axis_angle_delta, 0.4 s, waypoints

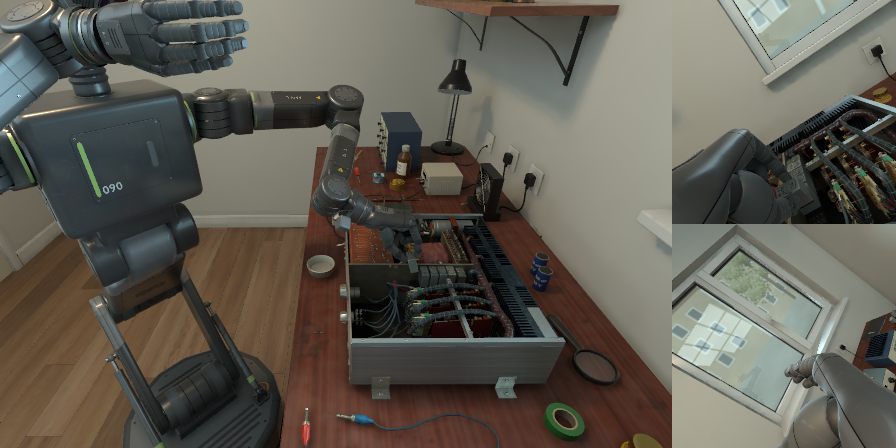R 387 75 664, 30 95 9, 96 -30 -2, 96, tips 15 -12 123, 21 106 124, 4 106 125, -13 107 122, -28 104 102. L 494 392 185, 38 21 -90, -64 -65 -42, 5, tips 15 -32 125, 16 -61 126, 7 -43 67, -10 -41 59, -21 -40 54. Camera 842 -183 684, -60 59 -54, 71 71 -1

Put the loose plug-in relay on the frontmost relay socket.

right position: 0.0 0.0 0.0; rotation: 0.72 -0.67 0.16 0.2
left position: 0.1 0.3 -2.2; gripper: 0.0; thumb: 0.1 -0.9 -0.2; index: 0.1 0.8 -0.2; middle: 0.0 0.0 0.0; ring: 0.0 0.0 0.1; little: 0.0 0.1 0.1
